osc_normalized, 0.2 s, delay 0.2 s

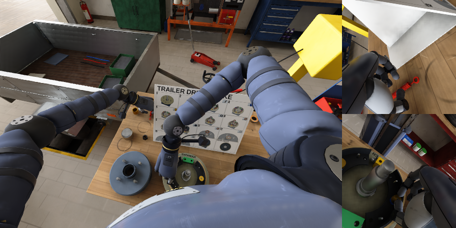R 206 -55 938, 0 0 -100, -85 53 0, 1, tips 18 35 106, 19 57 107, 6 44 68, -10 41 61, -21 40 55. L 554 -44 885, 19 -7 -98, 38 93 0, 9, tips 17 -29 107, 18 -65 108, 6 -43 74, -10 -40 66, -22 -39 60. Base. Head -19 56. Camera 117 -23 1498, 53 -18 -83, -33 -95 0

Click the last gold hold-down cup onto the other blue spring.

[0.000, 0.000, 0.000, 0.000, 0.000, 0.000, 0.71, 0.000, 0.001, -0.008, 0.000, 0.000, 0.000, 0.000, -0.009, 0.014, 0.006, -0.006, -0.001, 0.003, 0.000, 0.010, 0.000, 0.000, 0.000, 0.000, 0.000, 0.000, 0.80, 0.000, 0.000, 0.000, 0.000, 0.000, 0.000, 0.000, 0.000, 0.000, 0.000, 0.000, 0.000, 0.000, 0.000, 0.000, 0.000, 0.000, 0.000, 0.000, 0.000]
